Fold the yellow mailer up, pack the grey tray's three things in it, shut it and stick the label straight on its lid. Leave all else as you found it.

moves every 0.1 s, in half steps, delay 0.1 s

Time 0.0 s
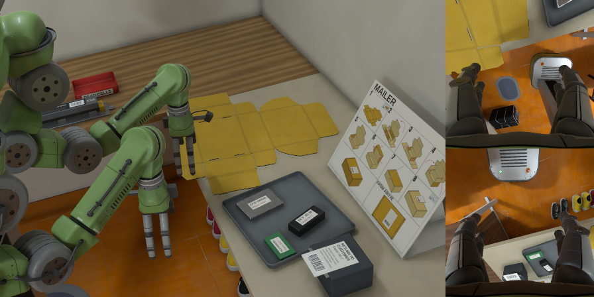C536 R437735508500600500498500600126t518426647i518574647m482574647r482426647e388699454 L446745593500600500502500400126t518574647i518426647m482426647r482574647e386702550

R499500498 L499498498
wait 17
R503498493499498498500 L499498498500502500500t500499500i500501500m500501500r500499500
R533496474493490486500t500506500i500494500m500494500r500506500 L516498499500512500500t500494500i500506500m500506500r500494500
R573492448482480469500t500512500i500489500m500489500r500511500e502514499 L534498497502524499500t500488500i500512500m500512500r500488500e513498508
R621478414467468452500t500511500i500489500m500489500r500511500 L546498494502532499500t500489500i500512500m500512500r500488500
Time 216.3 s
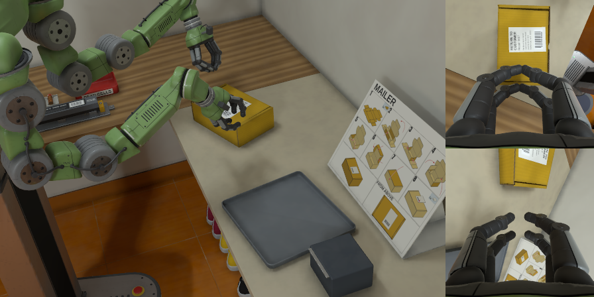C536 R483735622547577544551436557015t518485647i518516647m482516646r482484647e392713555 L464735700530588464423500436000t518507642i518498642m482495641r482505641e392695669

Lt500489493i500519488m500517490r500483490
Lt500495497i500510495m500508496r500492496
Lt500502501i500500501m500499501r500501501
Lt500505502i500495503m500494503r500506503
hold
Lt500501501i500499501m500498501r500502501
L511508483510500508500i500499500
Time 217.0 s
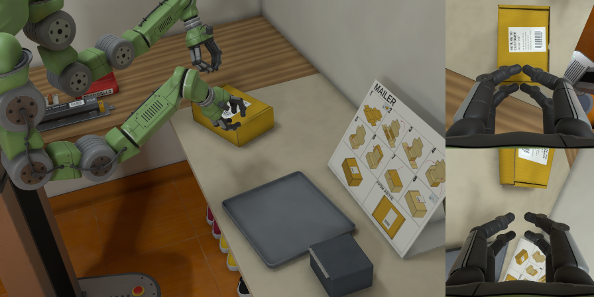C536 R483735622547577544551436557015t518485647i518516647m482516646r482484647e392713555 L464735700530588464423500436003t518512644i518494645m482490644r482510644e392695669

L533526462524500518500t500504501i500493501m500495501r500505501
L548538445531500525500t500509502i500486502m500489502r500511502
Re501498502 L553540442535498528500t500510502i500485502m500488502r500512502e552518459
L553540442535498528500t500506502i500490501m500492502r500508502
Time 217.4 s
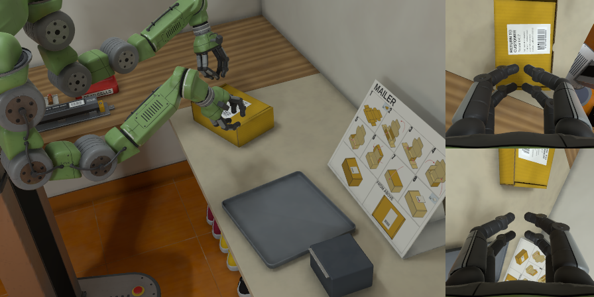C536 R483735622547577544551436557015t518485647i518516647m482516646r482484647e392713555 L471741693517596479423500436016t518518645i518486646m482484645r482516645e400698662

L549544444535500528500t500502501i500496500m500497501
L540542452526500521500r500500501
L529542464513500508500t500499500m500501500r500499500
L515538479i500501500
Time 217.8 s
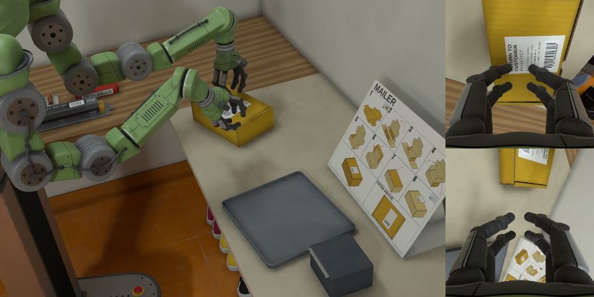C536 R483735622547577544551436557015t518485647i518516647m482516646r482484647e392713555 L481751683499600500424499435026t518521647i518479647m482479646r482521647e410699655

L503534491t500499500m500501500
L498522497t500499500m500501500r500499500
L496510498500500500500t500499500
L495502496t500499500i500500501m500501501r500499500
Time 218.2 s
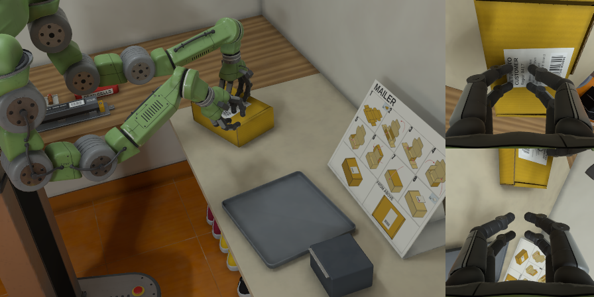C536 R482735622547576544551436557015t518485647i518516647m482516646r482484647e392713555 L483755681501600501424501435023t518520646i518481646m482480646r482520647e410701654

L496488498t500499500r500499500
L504484488
L517488475
L516504473
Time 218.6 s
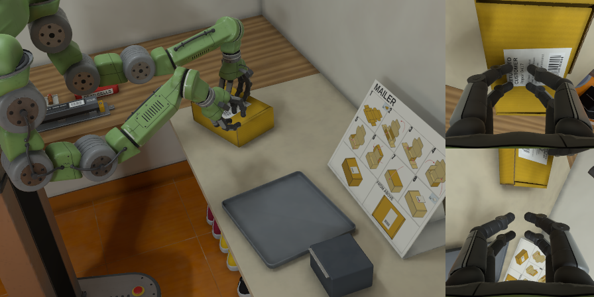C536 R483735622547577544551436557015t518485647i518516647m482516646r482484647e392713555 L483754681500600500424500435022t518519646i518481647m482481647r482519647e411700654

L507518486
L499518496
Li500499500m500499500
L496502498
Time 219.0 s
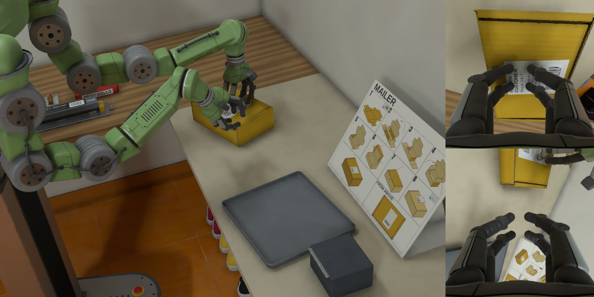C536 R483735622547576544551436557015t518485647i518516647m482516646r482484647e392713555 L486755678500600501424501435021t518519646i518482646m482483646r482519647e413700653

L496488498m500498500
L484478487i500499501
L465476468
Re501498502 L450488456e458522475
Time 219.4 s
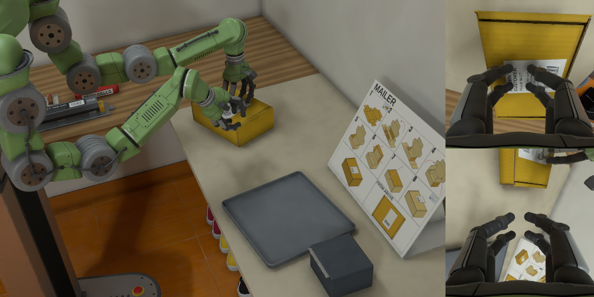C536 R483735623547577544551436557015t518485647i518516647m482516646r482484647e392713555 L484753676500600500424500435022t518519646i518481647m482481646r482519647e409700651

L449504455
L464518466m500501500
L485528484
L498524497
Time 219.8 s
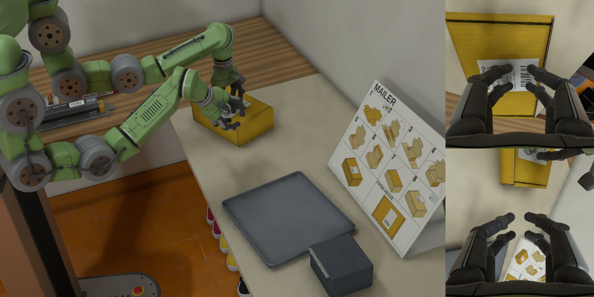C536 R482734622547576544551436557015t518485647i518516647m482516646r482484647e392713555 L475755668500600501424501435023t518519646i518480647m482481646r482519647e402705647

L500512500
L496500498m500499501
L496484498i500498501
L490480507
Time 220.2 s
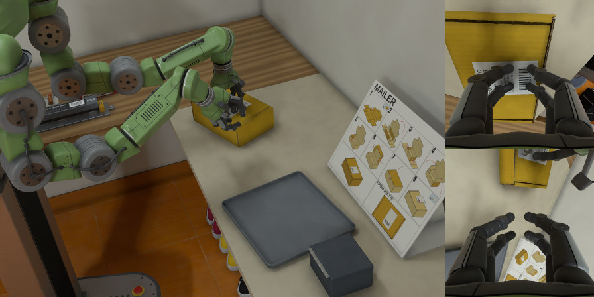C536 R483735622547577544551436557015t518485647i518516647m482516646r482484647e392713555 L476756668500600500424500435022t518519646i518481647m482481646r482519647e402705647

L478486521
L475506521
L483522511
L494522502
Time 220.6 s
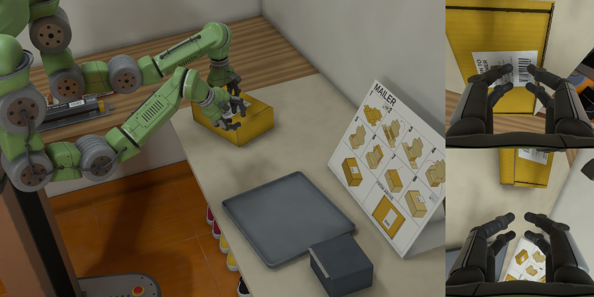C536 R483735622547577544551436557015t518485647i518516647m482516646r482484647e392713555 L472755672500600500424500435022t518519646i518481647m482481647r482519647e400706648

hold
L498500497
L498484497
L499480498
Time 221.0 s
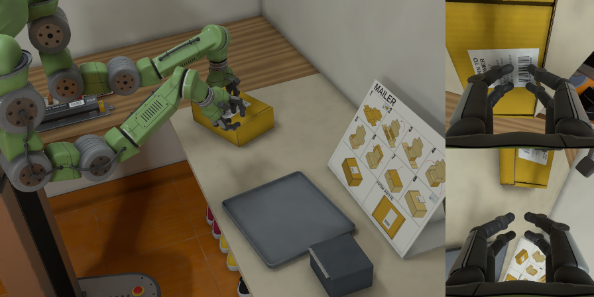C536 R483735622547576544551436557015t518485647i518516647m482516646r482484647e392713555 L472756672500600501424500435022t518519646i518481647m482481647r482519647e400705648

L499484498
hold
hold
L496494501t500501500m500499500r500501500
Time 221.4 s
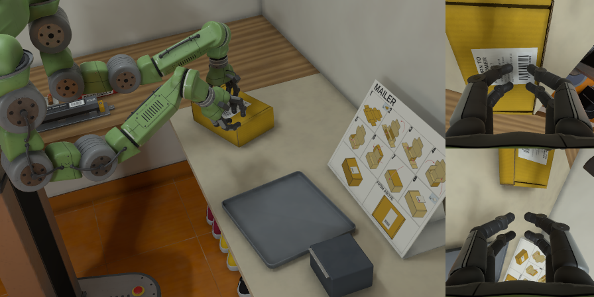C536 R483735622547577544551436557015t518485647i518516647m482516646r482484647e392713555 L472753672500600500424500435022t518519646i518481647m482481647r482519647e400704648

L490468514499500498500t500504500i500496500m500496500r500504500
L479440530495500496500
L462436548490500492500
L451450560485500488500
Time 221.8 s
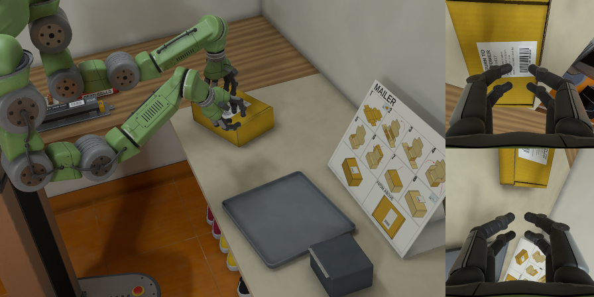C536 R483735622547577544551436557015t518485647i518516647m482516646r482484647e392713555 L470747675501600499424500435028t518522646i518479647m482478647r482522647e399701650

L446460564484500487500
Re503498501 L445462567484500487500e471490533
L447462565484500487500e474488536
Re502502499 L447462565484500487500e476478537
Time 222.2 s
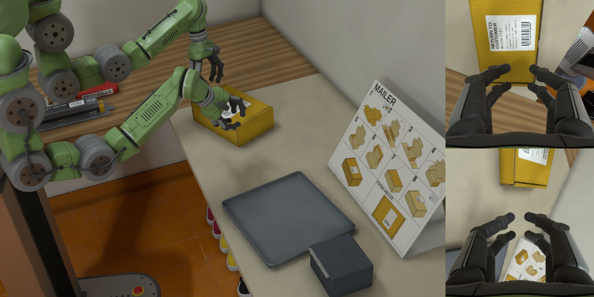C536 R483735623547576544551436557015t518485647i518516647m482516646r482484647e392713555 L460738688511599488424500435030t518523646i518477647m482477647r482523647e391698656

L446462564482500488500e477474539
L450466559484500487500
L467476538490500492500
L486490511
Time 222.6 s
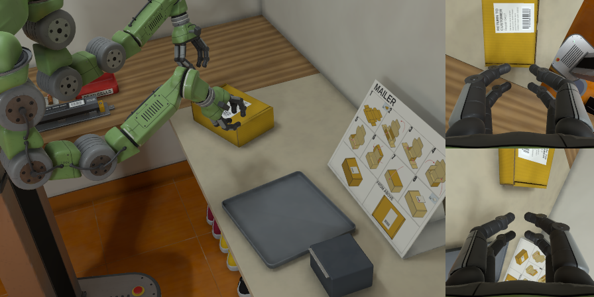C536 R483735623547577544551436557015t518485647i518516647m482516646r482484647e392712555 L449729703522594475424501435030t518523646i518477647m482477647r482523647e385692664

hold
hold
hold
hold
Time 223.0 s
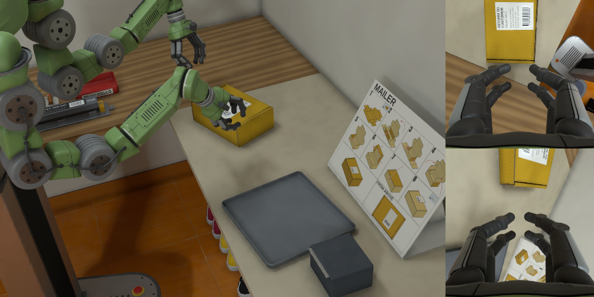C536 R483735622547577544551436557015t518485647i518516647m482516646r482484647e392712555 L448729703522594474424500435030t518523646i518477647m482477647r482523647e385692665

hold
hold
hold
hold
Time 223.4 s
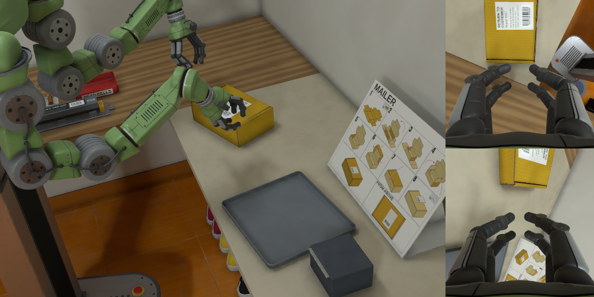C536 R483735623547577544551436557015t518485647i518516647m482516646r482484647e392712555 L448729704522594474424500435030t518523646i518477647m482477647r482523647e385692665

hold
hold
hold
hold
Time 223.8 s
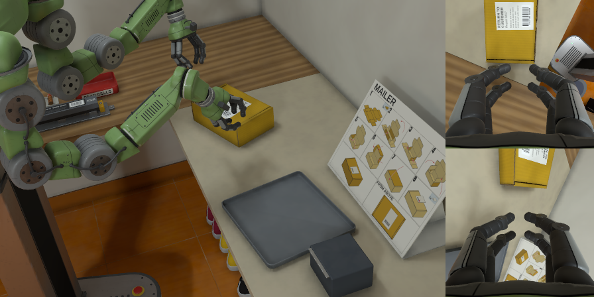C536 R483735622547577544551436557015t518485647i518516647m482516646r482484647e392712555 L448729703522594474424500435030t518523646i518477647m482477647r482523647e385692665

hold
hold
hold
hold
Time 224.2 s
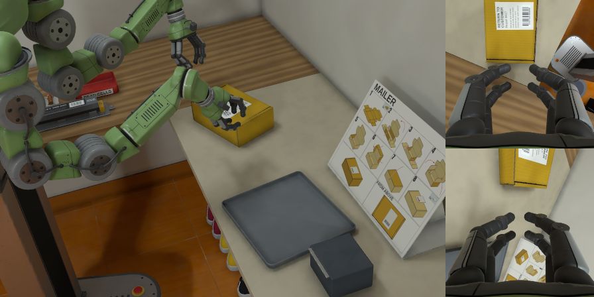C536 R483735622547577544551436557015t518485647i518516647m482516646r482484647e392712555 L448729704522594474424500435030t518523646i518477647m482477647r482523647e385692665

done
